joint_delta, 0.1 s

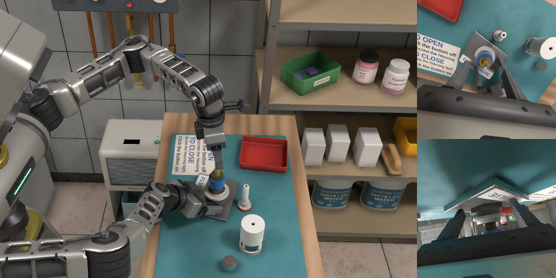R joints 87 -13 -117 77 -147 37 -97, 455 247 38, 51 60 -62, -76 65 0, 88. L joints 102 54 -92 98 -89 92 58, 481 274 186, 15 4 -99, 25 -97 0, 63. Torso joints 420. Base. Camera 584 -580 1018, -11 73 -67, 99 16 1

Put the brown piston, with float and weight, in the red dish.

R489484476470542485477500 L471504490501481470498478 T498
